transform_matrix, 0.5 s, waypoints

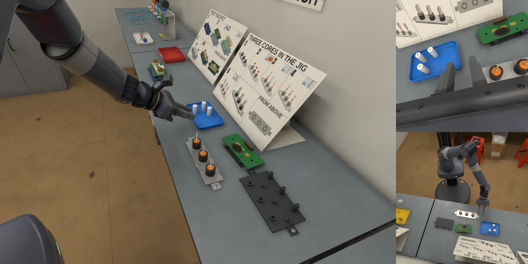R 610 291 105, 81 -21 -55, -24 -97 0, 28. Base. Camera 288 -196 516, 46 62 -64, 82 -57 3
matrix: 0.533 -0.244 0.810 0.610 -0.132 -0.970 -0.206 0.291 0.836 0.003 -0.549 0.105; gripper: 0.028
base: 0.000 0.000 0.000

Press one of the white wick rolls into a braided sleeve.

matrix: 0.540 -0.254 0.802 0.677 -0.137 -0.967 -0.214 0.378 0.830 0.005 -0.557 0.100
